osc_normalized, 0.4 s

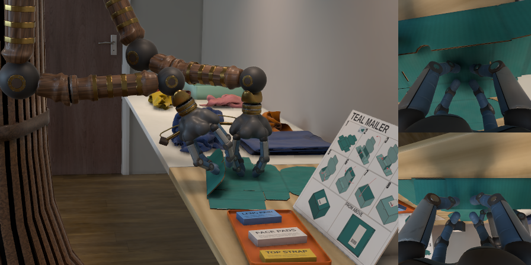R 585 -80 869, 54 8 -84, 49 78 38, 41, tips 0 -30 179, 32 -1 179, 0 30 179, -30 0 179. L 660 50 821, 0 0 -100, -71 70 0, 40, tips 0 30 179, 29 1 179, 0 -29 178, -29 0 179. Base. Camera 738 -1822 1323, -12 97 -20, 99 13 3

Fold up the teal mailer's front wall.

[0.096, 0.014, -0.134, 0.007, -0.059, -0.009, 0.58, 0.000, 0.000, 0.000, -0.006, 0.000, -0.001, 0.000, 0.000, 0.000, 0.000, 0.000, 0.000, -0.003, 0.001, 0.003, 0.000, 0.000, 0.000, 0.55, 0.000, 0.000, 0.000, 0.000, -0.007, 0.000, 0.000, 0.000, 0.000, -0.007, -0.001, 0.005, -0.002, 0.000, -0.001]
